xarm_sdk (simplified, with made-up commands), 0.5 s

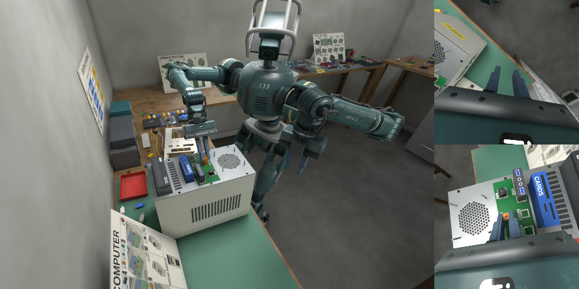R 521 125 267, 23 54 -81, 92 -38 0, 11. L 400 390 326, 0 0 -100, -14 99 0, 27. Base. Camera 892 563 759, -56 -57 -60, -72 69 2
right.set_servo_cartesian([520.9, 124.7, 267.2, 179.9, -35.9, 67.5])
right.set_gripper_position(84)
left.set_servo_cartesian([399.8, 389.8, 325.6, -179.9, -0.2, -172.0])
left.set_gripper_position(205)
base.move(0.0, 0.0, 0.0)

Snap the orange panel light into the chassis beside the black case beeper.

right.set_servo_cartesian([521.2, 124.2, 246.2, 180.2, -35.3, 67.8])
right.set_gripper_position(0)
left.set_servo_cartesian([399.8, 389.7, 325.7, -179.9, -0.2, -172.0])
base.move(-0.1, -0.2, 0.0)
